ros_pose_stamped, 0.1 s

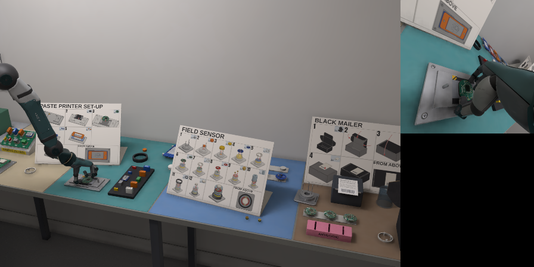R 234 561 815, 11 1 -99, 18 98 3, 26, tips 16 19 107, 16 76 108, 6 44 68. Base. Camera 1703 -324 1835, -60 67 -43, 75 66 -1
pose: {position: {x: 0.2342, y: 0.5612, z: 0.8153}, orientation: {x: 0.092, y: 0.994, z: 0.009, w: 0.054}}
gripper: {position: 0.0265}
thumb: {thumb_x: 0.0163, thumb_y: 0.0185, thumb_z: 0.1065}
index: {index_x: 0.0164, index_y: 0.0763, index_z: 0.1077}
middle: {middle_x: 0.0062, middle_y: 0.0437, middle_z: 0.0681}
base: {forward: 0.0000, left: 0.0000, turn_left: 0.000}

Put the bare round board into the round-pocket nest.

pose: {position: {x: 0.2342, y: 0.5614, z: 0.8131}, orientation: {x: 0.093, y: 0.994, z: 0.009, w: 0.054}}
gripper: {position: 0.0119}
thumb: {thumb_x: 0.0161, thumb_y: 0.0217, thumb_z: 0.1056}
index: {index_x: 0.0162, index_y: 0.0718, index_z: 0.1065}
middle: {middle_x: 0.0062, middle_y: 0.0437, middle_z: 0.0687}
